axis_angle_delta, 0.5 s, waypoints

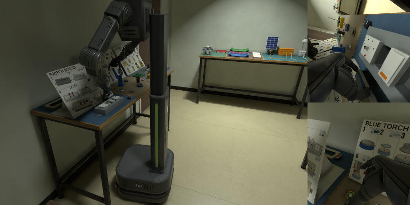R 298 -197 170, 1 59 -81, 100 -5 -3, 61, tips 13 -11 103, 13 89 104, 5 37 62, -8 33 56, -18 33 50. L 249 103 46, 49 -12 -87, 24 97 1, 27, tips 13 -12 104, 13 -65 105, 6 -38 53, -8 -34 48, -18 -35 43. Base. Camera -351 1301 567, 19 -90 -40, -98 -21 -1

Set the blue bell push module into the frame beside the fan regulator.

right gripper: 6.1; thumb: 0.0 0.0 0.0; index: 0.0 0.0 0.0; middle: 0.0 0.0 0.0; ring: 0.0 0.0 0.0; little: 0.0 0.0 0.0
left position: -1.0 0.4 4.7; rotation: -0.03 0.00 1.00 13.7; gripper: 1.2; thumb: 0.1 -2.0 -0.4; index: 0.2 2.0 -0.4; middle: 0.0 0.0 0.0; ring: 0.0 -0.1 -0.1; little: 0.0 0.0 0.0
base: 0.0 0.0 0.0
